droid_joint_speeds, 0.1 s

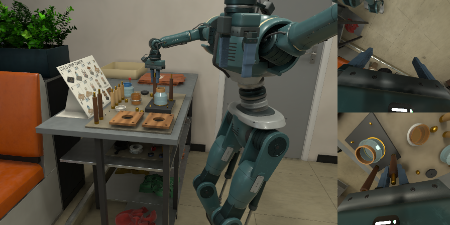R joints 93 104 -105 107 -94 79 -42, 289 -537 154, 0 0 -100, 72 -70 0, 21. L joints 25 118 -6 115 123 -98 20, 290 420 413, 0 0 -100, 0 100 0, 110. Torso joints 456. Base. Camera 603 1025 534, -23 -91 -34, -97 24 2

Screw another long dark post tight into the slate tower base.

[-0.09, -0.01, 0.07, 0.01, 0.01, -0.01, 2.18, 1.00, 0.01, 0.00, -0.01, 0.00, -0.01, 0.00, -0.01, 0.00, 0.000, 0.000, 0.000, 0.00]
